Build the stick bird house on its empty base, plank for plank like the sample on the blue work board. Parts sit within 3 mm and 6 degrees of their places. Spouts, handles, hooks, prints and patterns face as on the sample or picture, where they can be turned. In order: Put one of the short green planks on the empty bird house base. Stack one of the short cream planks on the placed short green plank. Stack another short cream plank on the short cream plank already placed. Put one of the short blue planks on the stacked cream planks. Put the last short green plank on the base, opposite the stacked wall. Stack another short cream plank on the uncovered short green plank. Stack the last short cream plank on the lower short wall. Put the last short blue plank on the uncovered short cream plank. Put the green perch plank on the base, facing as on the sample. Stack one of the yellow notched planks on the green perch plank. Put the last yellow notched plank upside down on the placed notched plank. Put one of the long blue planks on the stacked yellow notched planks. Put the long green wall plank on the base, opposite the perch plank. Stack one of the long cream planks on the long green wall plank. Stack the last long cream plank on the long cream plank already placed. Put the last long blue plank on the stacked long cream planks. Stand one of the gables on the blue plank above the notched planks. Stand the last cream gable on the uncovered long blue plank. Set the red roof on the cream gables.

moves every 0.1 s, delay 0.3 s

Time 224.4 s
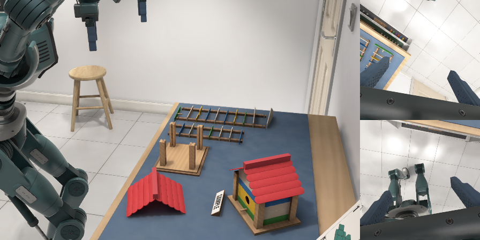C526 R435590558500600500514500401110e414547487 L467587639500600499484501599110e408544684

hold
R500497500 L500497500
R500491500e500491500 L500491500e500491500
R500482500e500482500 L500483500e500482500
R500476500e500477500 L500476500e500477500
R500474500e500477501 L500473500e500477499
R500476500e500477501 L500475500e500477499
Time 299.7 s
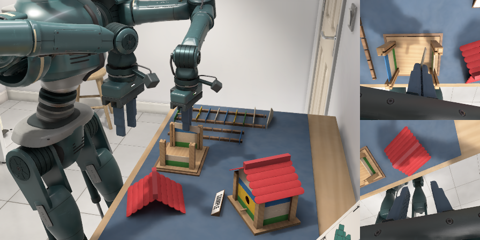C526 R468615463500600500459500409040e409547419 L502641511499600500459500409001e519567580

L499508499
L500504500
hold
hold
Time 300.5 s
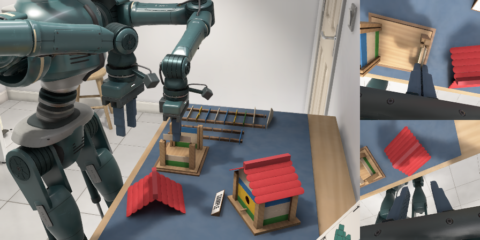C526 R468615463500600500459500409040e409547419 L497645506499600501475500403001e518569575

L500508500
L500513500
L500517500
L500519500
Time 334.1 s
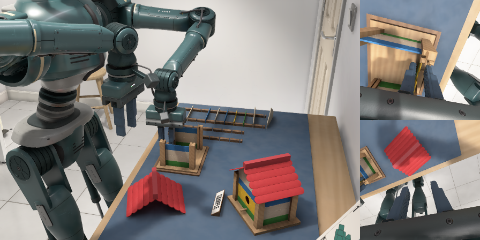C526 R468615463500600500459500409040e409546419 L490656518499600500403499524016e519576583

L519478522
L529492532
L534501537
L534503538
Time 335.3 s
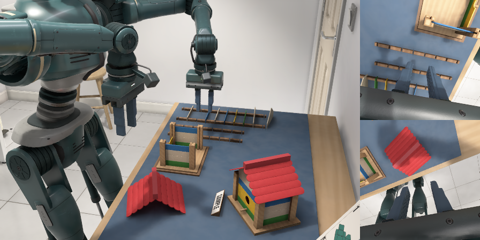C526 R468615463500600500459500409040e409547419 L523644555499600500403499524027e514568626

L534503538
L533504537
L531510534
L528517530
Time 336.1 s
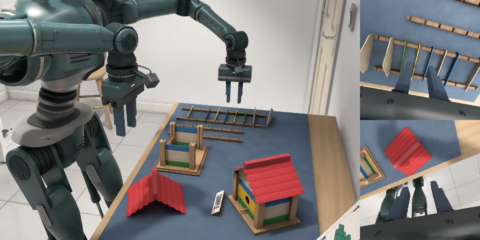C526 R468615463500600500459500409040e409547419 L550652583500600499403500523027e506573640

L500510499
hold
hold
hold
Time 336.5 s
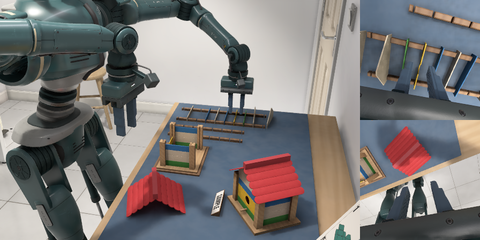C526 R468615463500600500459500409040e409546419 L551662584500600500403500524027e508576637

hold
L501501506500500500493
L502503512
L503505517
L504506517
L503509513
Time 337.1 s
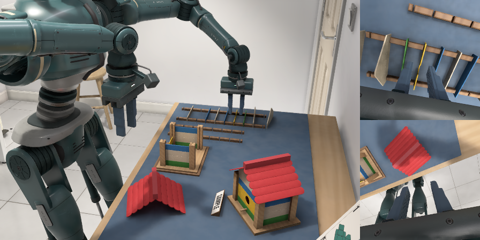C526 R468615463500600500459500409040e409546419 L551662586500600500403500524021e507576639

L501512506
L500512502
L500509500
L500505500
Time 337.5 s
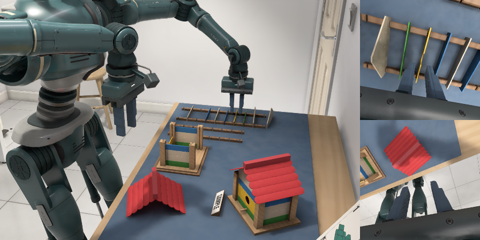C526 R468615463500600500459500409040e409546419 L552665592500600500403500523020e506577640

hold
hold
L500500500501500500480
hold
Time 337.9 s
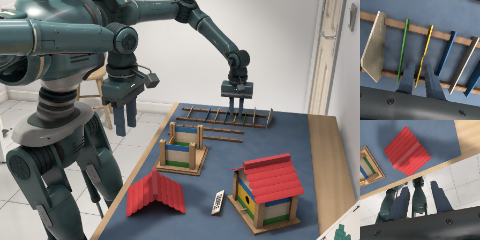C526 R468615463500600500459500409040e409546419 L552669592500600500403500524020e506578640

hold
hold
R501500501501501500490 L500499500
R505499504503502502500 L500494500
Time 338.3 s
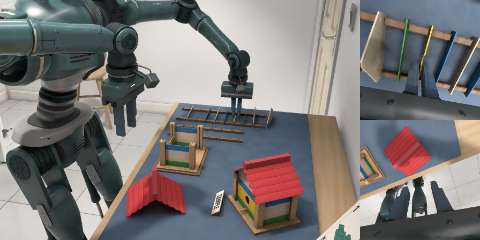C526 R468615463500600500459500409040e409546419 L552669592500600501403500524002e507578639

R510498508506503504500 L500487500
R516496513509505506500 L500480500
R521495517512508508500 L499474500499500500500
R524494519513509509500 L500468499497500500500
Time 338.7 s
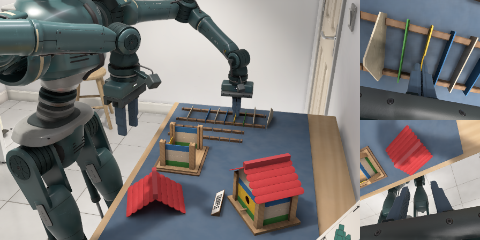C526 R470615465497600504456503410038e411546419 L552666592500600501403500524001e506577640

R524494519513508509500 L499467498494499501500
R524493519514508509500 L499467495489499501500
R524493519514508510500e526506510 L498468491484498501500
R524494519513508509500e525506511 L497471487482497502500
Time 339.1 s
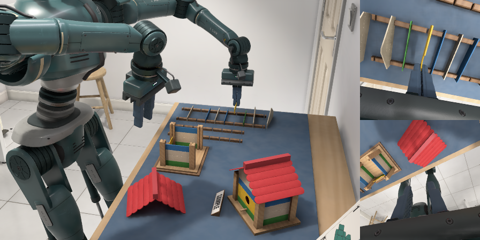C526 R480613472486596523445512417030e423547422 L552653592500600496403501523001e503574644

R525494519513508509500e525509511 L496472484482497502500
R525493519514509509500e524512511 L495475481482498502500
R525492519514509509500 L495477480482498501500
R525492518513508509500 L494479478482498501500
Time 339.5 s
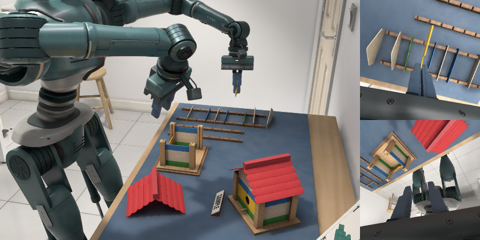C526 R490610480478587544433519428030e434551427 L551640587498596472402504519001e497573651

R525492518513508509500 L493480476482497502500
R525493518513508509500 L493482474482497502500e495499505
R526492518513509509500 L492482472482498502500e496499505
R526492518514509509500 L491483470482498501500e497501504
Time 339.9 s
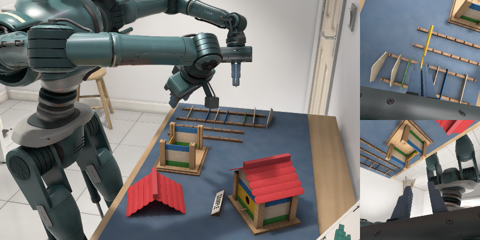C526 R501607488474573563422523442030e444557432 L548631577498585447401506514001e493573654

R525492518514508510500 L491485469482497501500e498503502
R526492517513508510500 L491484468482497502500
R527491517513508509500 L490483468482498502500
R527491517513509509500 L490483468482498501500
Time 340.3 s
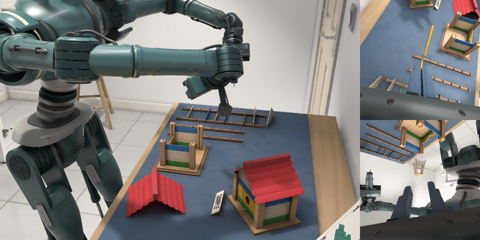C526 R512603495474554580412521457030e453564439 L545623564499568427401507508001e492574655

R526492518514509509500 L491483468482498501500
R524492518514508509500 L491483468481498502500
R522493519513508509500 L491483468481498502500
R519493521513509510500 L490483469482497501500
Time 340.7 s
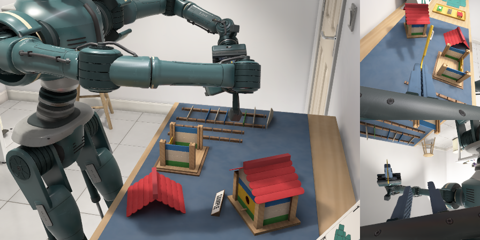C526 R524599502479534592405516472030e461572448 L541616551500547412400505503001e493576655

R515493523513509510500 L490482470482497501500
R509494524513508509500 L490482470482498501500
R505496524512507508500 L492483472482498502500
R502498519507505505500e497505495 L494487478486498502500e506518491
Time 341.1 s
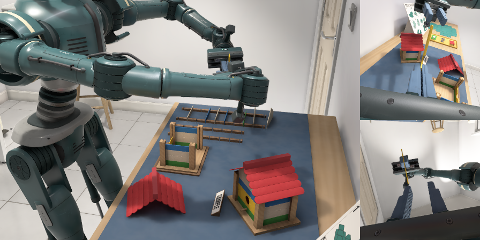C526 R532597511487513598401506487030e465579455 L537609537503522402400503498001e495580652

R500499515503502502500 L496491485490498501500
R500499508 L498494493
R500500503
L500499500499500500500
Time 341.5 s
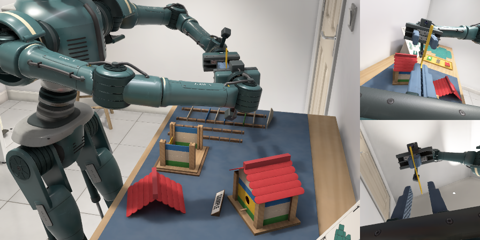C526 R534595520494500600400500494030e464582454 L534603528505502400400500495001e498588648

hold
hold
R500502504500501500490
R499505508
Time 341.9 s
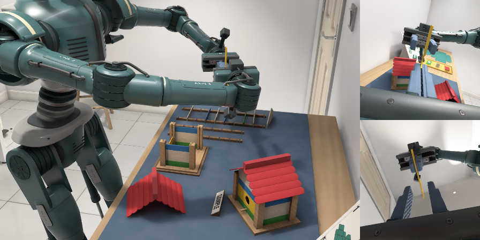C526 R534595521494500600400500494030e464582454 L534603527506500400400500494001e497589648

R498506512500500501500
R499506513
R499504514
R499501513
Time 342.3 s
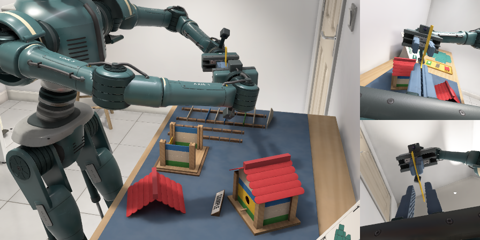C526 R533597524495500600400500495020e464583454 L534603527506500400400500494001e497589648

R499500510
R500500506
R500500503
hold
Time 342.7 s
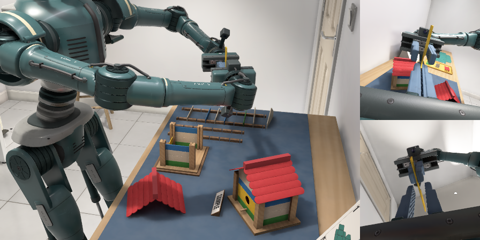C526 R533598529494500600400499494020e465584456 L534603527506500400400500494001e497589648

hold
R500500500500500500480
hold
hold
hold
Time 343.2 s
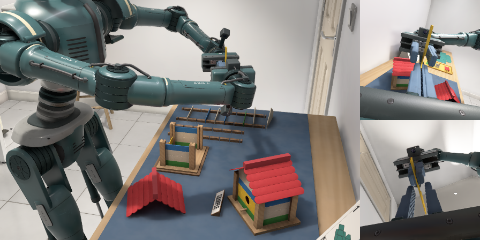C526 R533598530494500600400499494019e465584456 L534603527506500400400500494001e497589648

hold
hold
hold
hold
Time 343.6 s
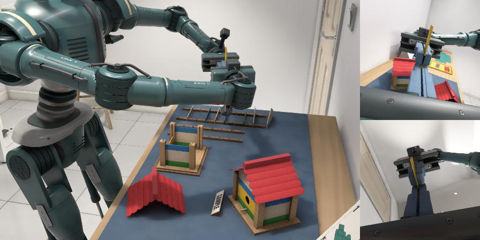C526 R533598530495500600400499495002e465584456 L534603527506500400400500494001e497589648

L500501500500500500526
hold
hold
hold
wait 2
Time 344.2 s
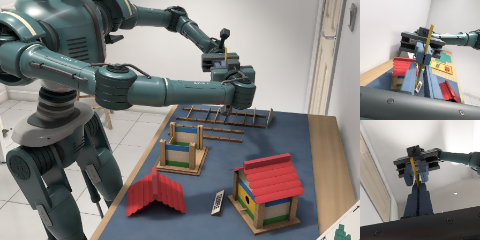C526 R533598530494500600400499494002e465584456 L534603527506500400400500494024e497589648

R500500498 L499499504
R500500495 L499499511
R499501492499500500500 L498502519502500500500
R498502492498501500500 L498505526504501499500
R493505495494501500500 L497508529508502499500
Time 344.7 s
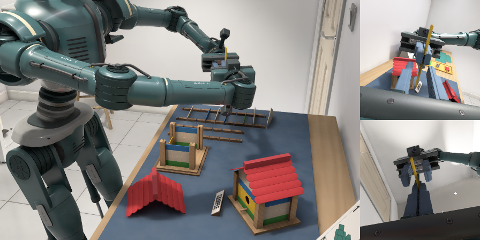C526 R533598529494500600400499494002e465584456 L533603528506500400400500494027e496588649

R486510499487502501500 L496513529514502499500
R481514500483503502500 L495516527518503498500
R479515500482503502500e487472477 L495517527519503498500
R478516500481503502500e489468483 L496518527519503499500e492493505
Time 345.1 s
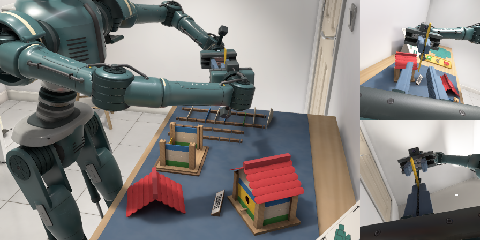C526 R531600527496507600400499496002e462581450 L532606540504509400400501496027e490582656

R478516501481503502500 L496518528518503499500e488492508
R479515500481502502500 L496518528518502498500
R479515499481502501500 L496517529519502498500
R478516499481503501500 L496518529520503498500
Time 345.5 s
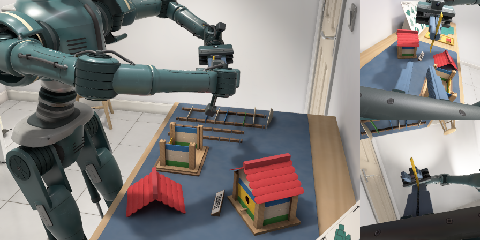C526 R522606527500533594400495501002e456568442 L531613551500535406400504501027e484577661

R478515499481503502500 L496517529519503498500
R478515499480503502500 L496517529519503499500
R478514499481503502500 L496517529518503499500
R478514498481503502500 L497517528518503498500
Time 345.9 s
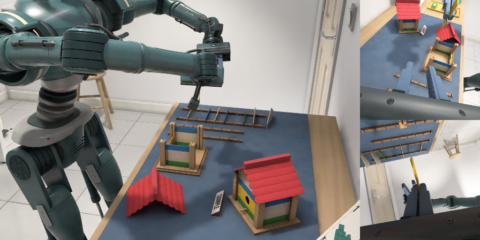C526 R513612527502558582400494507002e453554442 L529620564499559420400506507027e480575663

R479515498481502502500 L497517526519502498500
R480516497481502502500 L497519524519502498500
R482517497481503502500e499465540 L497521522519503499500
R484518497481503502500e500467546 L498522519519503499500
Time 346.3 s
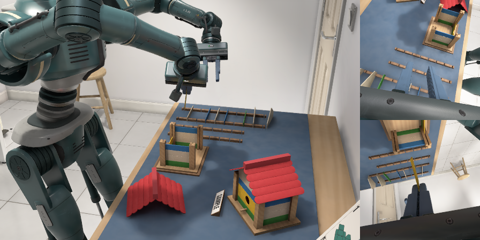C526 R503618526503578562401493513002e452537450 L527627576497579438401506513027e478574664

R487518496481503501500e501474549 L499523517518503499500
R489519495481503501500 L499525514518503498500
R491521495481503502500 L499527511519503498500
R494522496481503502500e506497548 L500527509519502498500
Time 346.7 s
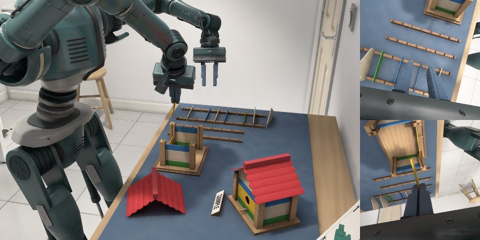C526 R496625525503592539402495519002e452524468 L526636585497593462402505518027e481575662

R496522496481503502500e507504543 L500528507518502499500
R498521496485502501500e508509532 L500528504515502499500
R500518497492501500500e509511516 L500527501508501499500
R500516499497500500500e509511504 L500525500503501499500
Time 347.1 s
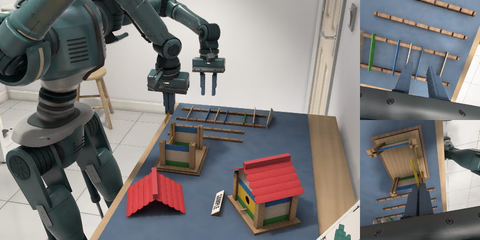C526 R493634523501599511403498524002e455522489 L526648590499599489403502523027e489578657

R499514500499500500500e508511500 L500521500
R499510500e506508499 L500514500500500500500e504501497
R500505500 L500506500
hold
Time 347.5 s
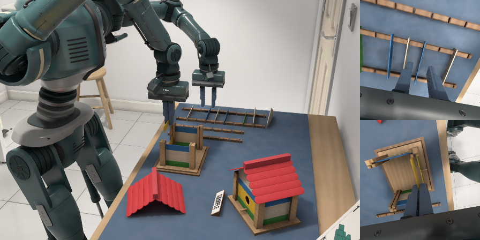C526 R492642522500600500403500526002e458527493 L526659590500600500403500525027e493582654

hold
hold
R499501501503500500500
R499501501505500499500e502502486
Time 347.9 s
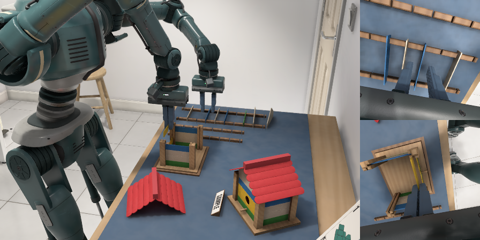C526 R492644522500600500403500526002e459528492 L526662590500600500403500525027e494581653

R499502501506500499500
R499501501506500499500e501503483
R499501501504500499500
hold
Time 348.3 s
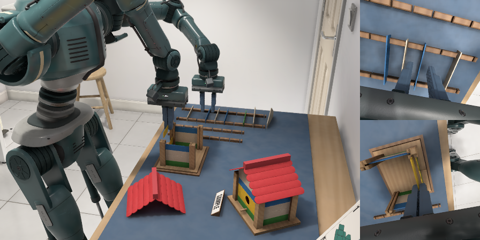C526 R492644523501600506403500526002e460529488 L526662590500600500403500525027e494581653

hold
hold
R500502499e502503497
R500504499e503505496
R500506500e504506497
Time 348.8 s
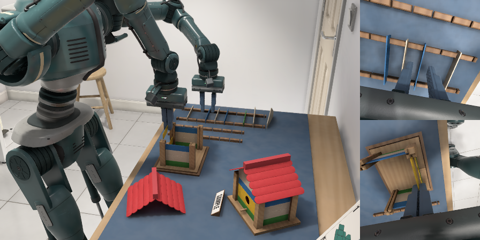C526 R492645523502600509403500526002e460529485 L526662590500600500403500525027e494582653

R500507500e504506498
R500509500e505508498
R500513500e506510499
R500517500499500500500e508514500 L501500500
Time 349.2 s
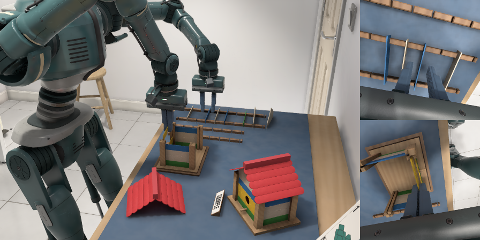C526 R491647523502600509403500526002e461531484 L526662590500600500403500525027e494581653

R501518500e509516498
R501516500e508514498
R500513500e506512499
R500510500e504509498
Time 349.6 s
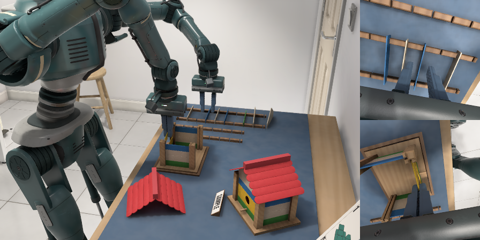C526 R491652523502600509403500525002e464537483 L526662590500600500403500525027e494582653

R500508500e503508497
hold
R500503499
hold
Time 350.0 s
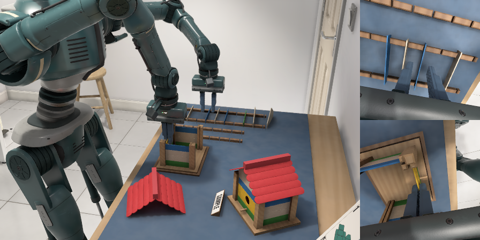C526 R491657523502600508403500525002e466541482 L526662591500600500403500525027e494582653

hold
L500504504500499500493
L501509508
L501512507
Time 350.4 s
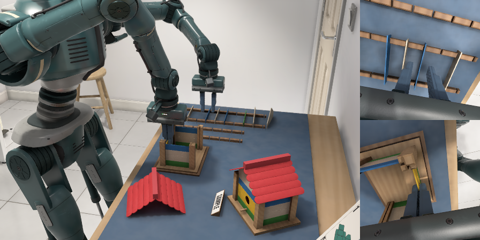C526 R491658523502600509403500525002e466541482 L526662590500600500403500525027e494582653

L500514503
L500512501
L500509500
L500505500
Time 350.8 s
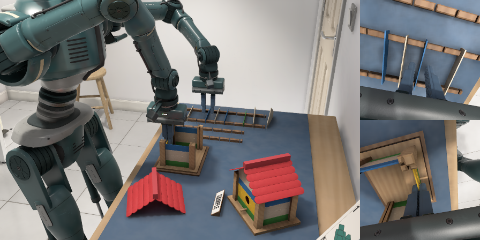C526 R491658523502600509403500525002e466541482 L526665593500600500403500524020e493582654

hold
hold
R500502499500500500515 L500500500500500500480
hold
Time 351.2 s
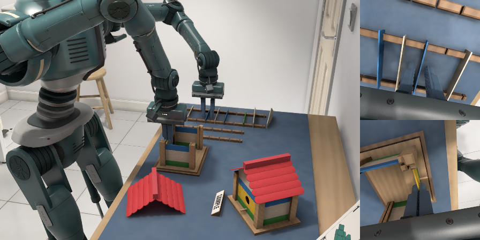C526 R491658523502600509403500525002e466541482 L526669593500600500403500524020e494583653

hold
hold
L500500500
hold
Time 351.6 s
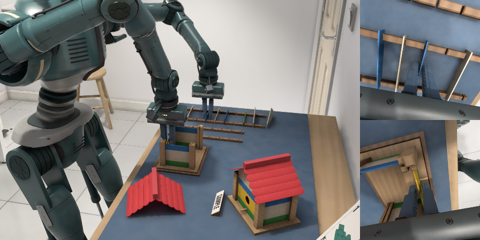C526 R491658523502600509403500525017e466542482 L526669593500600500403500524002e493583653

R500498500 L500499500
R500493500e498498492 L500494500
R500485500e497497484 L500487500
R500474500e493494476 L500479500
R499465499e489488476 L499472500
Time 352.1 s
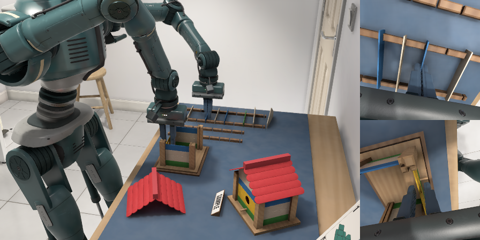C526 R491658523502600509403500525017e466541481 L526668593500600500403500524001e493583653

R498460496e485482479 L499462499
R496460491500500500524e481478479 L498455496
R492464480e477479474 L493457486
R488470470e474481468 L487466474
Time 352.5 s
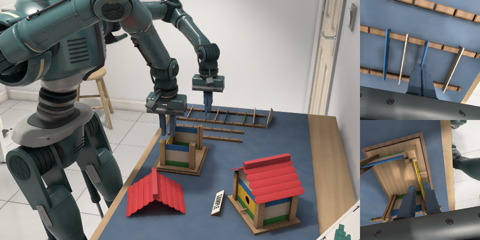C526 R491646522503600509403500525017e461536471 L526658593500600500403500524001e491580656

R485477462e471485465 L482480463
R484483458e469489463 L479492457
R483485456 L478498454
R483486456e465505454 L478500453
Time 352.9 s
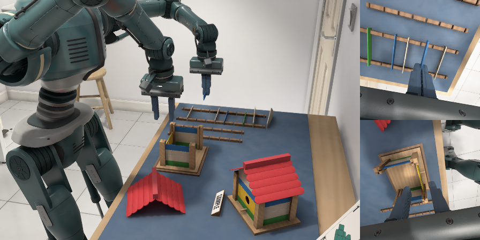C526 R487631513503600509403501526041e450528459 L522642585500600500403500524001e495578653

R483486456e462518447 L477501453500500501500
R483486455500499501500e459526448 L477500454
R483485455e455527454 L478500454
R483485456500500500500e454526463 L478500454
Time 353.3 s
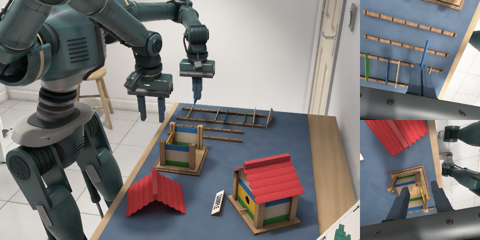C526 R480624494503600509403500525041e434529439 L513641566500600500403500524001e507581638

R484486459e456526470 L477500454
R486488463e460523478 L477500454
R490491472 L478500455e511502447
R494494481 L479501456
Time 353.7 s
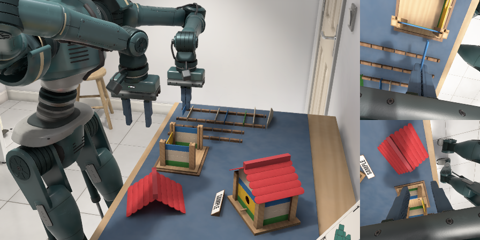C526 R472618475503600509403500525041e414541422 L503641546499600501403499524001e517584616

R497497491 L483503464
L487507474
L493509486
L498509495
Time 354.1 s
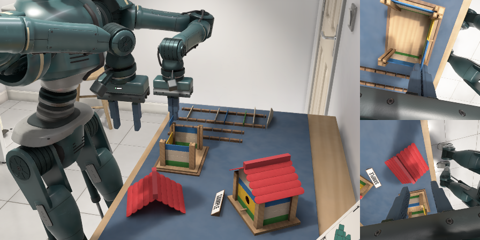C526 R468615464503600509403500525041e405545419 L493641527499600501403499524001e520585595

L500506500
hold
hold
hold
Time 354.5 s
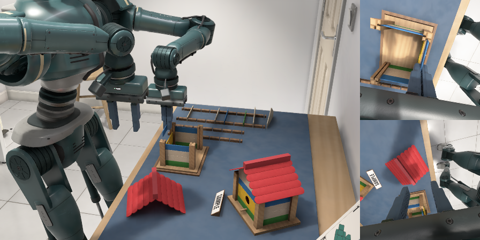C526 R468614464502600509403500525041e405545419 L490644522499600501403499524001e519588591

L501502500
L501505500
L501507500
L500508500
L500512500
